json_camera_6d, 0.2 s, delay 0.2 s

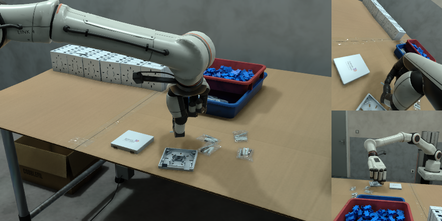R 33 60 1050, 1 90 43, 0 -43 90, 0, tips 24 57 154, 27 75 156, 9 63 92, -14 59 82, -31 59 74. Camera 529, -2 -91 -42
{"arm": {"position": [0.033, 0.060, 1.050], "rotation": [-1.000, 0.012, 0.005, -0.001, -0.429, 0.903], "gripper": 0.000, "thumb": [0.024, 0.057, 0.154], "index": [0.027, 0.075, 0.156], "middle": [0.009, 0.063, 0.092], "ring": [-0.014, 0.059, 0.082], "little": [-0.031, 0.059, 0.074]}}

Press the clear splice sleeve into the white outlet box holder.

{"arm": {"position": [0.035, 0.087, 0.984], "rotation": [-0.985, -0.110, 0.137, 0.170, -0.410, 0.896], "gripper": 0.000, "thumb": [0.025, 0.059, 0.153], "index": [0.026, 0.073, 0.155], "middle": [0.009, 0.063, 0.092], "ring": [-0.015, 0.060, 0.082], "little": [-0.030, 0.059, 0.075]}}
